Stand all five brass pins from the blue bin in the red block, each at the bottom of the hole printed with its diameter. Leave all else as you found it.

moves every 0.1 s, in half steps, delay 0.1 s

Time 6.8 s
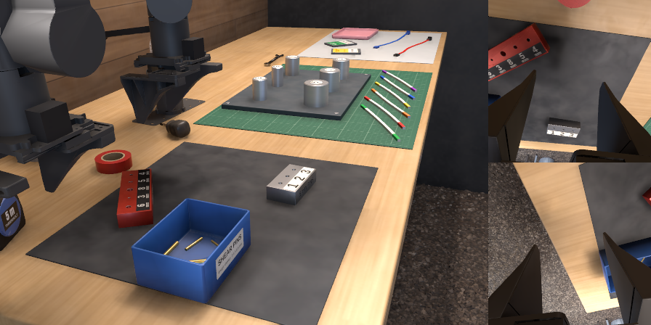C524 R438561358499600502551499586075 L465560434498600504551498586075

hold
R517502506500484496500 L522500504500492500500
R545502518500458491500 L558500509500480500500
R566502524503438486500 L583500517500470500500
R578500528504432484500 L590498525500468500500
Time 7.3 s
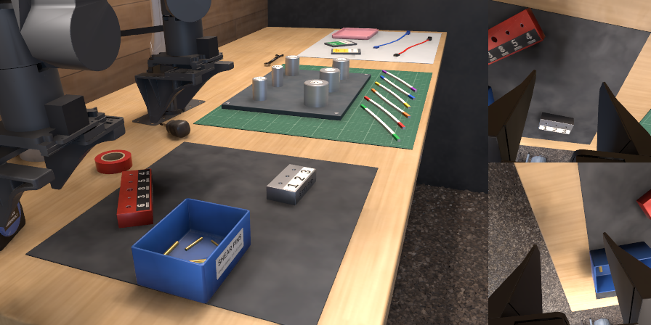C524 R444561361503600502529497596075 L474560435498600504541497591075

R576500527504432484500 L588498530500470500500
R573500528505432485500 L585498536499470502500
R571500529507434486500 L582498541499470502500
R567500531509434487500 L582496546500470500500
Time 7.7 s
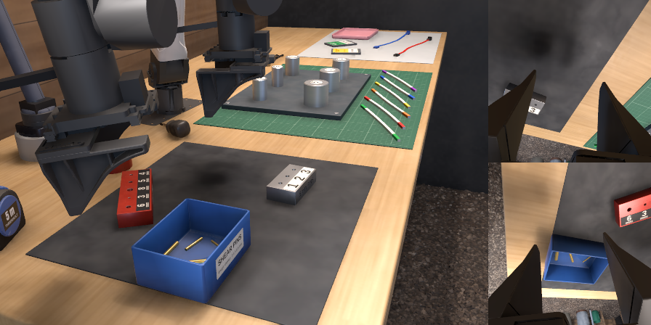C524 R454561366509599508489493599075 L489561441497600504523497597075

R564500532513434488500 L568496543498474499500
R566498533513432491500 L553496538498480499500
R566498533513434491500 L531496527498488499500
R562500533514434494500
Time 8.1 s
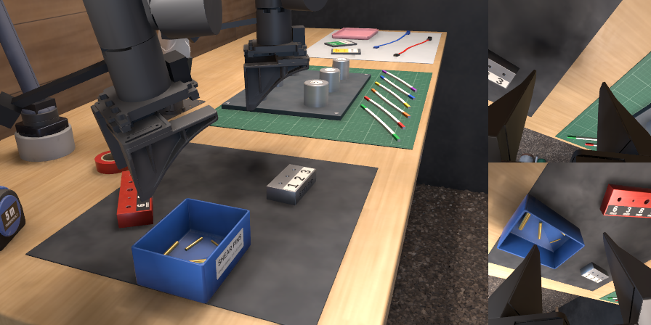C524 R469560372511597520442490581075 L502561448497600504504497600075

R553502529513442496500
R542502523510456498500
R525504517507474499500 L501494503
R512504513506486501500
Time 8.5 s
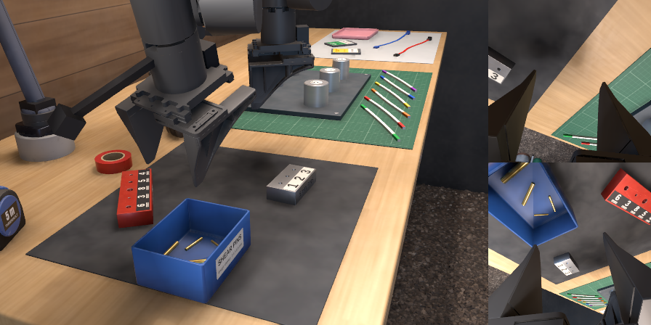C524 R477559376507596529420488559075 L502561449497600504504496600075

hold
hold
R502508505501498503460
R504522497498502504460
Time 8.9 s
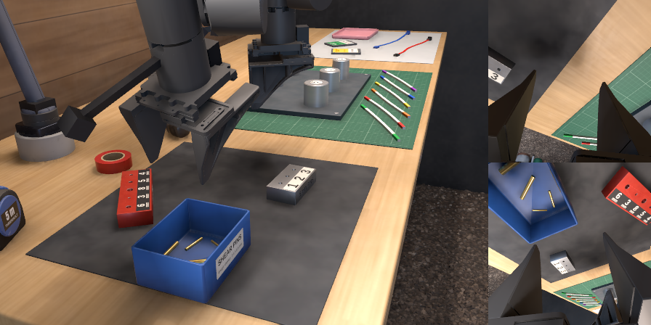C524 R477559376506595530419487558073 L502561449497600504504496600075

R503536490497506505460
R503544490496506507463
R502548492496504507500
R502548492497504505500
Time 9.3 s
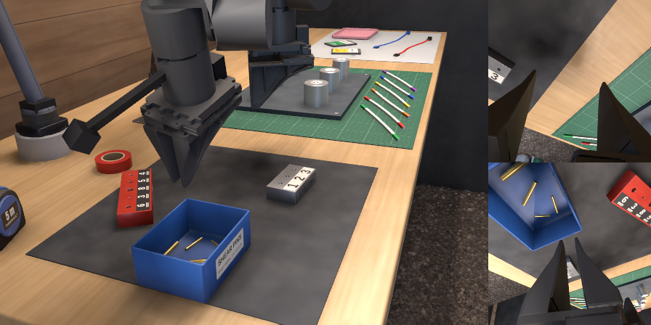C524 R478564374505596528421487560013 L502561449497600504504496600075

R500548491497504505500
R501548489496504504500
R502554487496504504500
R501564489
